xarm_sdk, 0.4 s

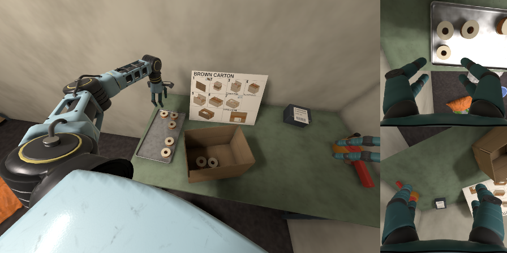R 427 -290 377, 27 7 -96, -2 100 6, 112, tips 18 -66 131, 19 67 131, -19 66 131, -19 -66 131. L 528 468 144, -1 -1 -100, -93 -36 1, 62, tips 19 39 131, 19 -39 131, -19 -39 131, -19 39 131. Base. Head 29 54. Camera 117 36 679, 50 29 -82, 49 -87 0
right.set_servo_cartesian([427.4, -290.1, 377.3, 176.3, 15.7, -179.9])
right.set_gripper_position(850)
right.move_thumb(18.4, -66.0, 131.1)
right.move_index(18.6, 66.7, 131.0)
right.move_middle(-18.6, 66.2, 130.9)
right.move_ring(-18.6, -65.9, 131.0)
left.set_servo_cartesian([528.2, 468.0, 143.8, 179.2, -0.5, -69.2])
left.set_gripper_position(469)
left.move_thumb(18.8, 38.7, 130.8)
left.move_index(18.6, -39.1, 130.6)
left.move_middle(-18.6, -38.8, 130.8)
left.move_ring(-18.6, 39.2, 130.7)
base.move(0.0, 0.0, 0.0)
head.move(29.5, 54.5)

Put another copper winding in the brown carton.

right.set_servo_cartesian([427.3, -290.1, 377.3, 176.2, 15.7, -179.9])
right.move_thumb(18.4, -65.6, 130.9)
right.move_index(18.6, 66.4, 131.1)
right.move_middle(-18.6, 66.1, 130.5)
right.move_ring(-18.6, -66.1, 130.6)
left.set_servo_cartesian([528.3, 467.8, 54.1, 179.9, 0.0, -69.7])
left.set_gripper_position(471)
left.move_thumb(18.8, 39.4, 130.5)
left.move_index(18.6, -39.9, 130.5)
left.move_middle(-18.6, -39.6, 130.7)
left.move_ring(-18.6, 40.0, 130.6)
base.move(0.1, 0.1, 0.0)
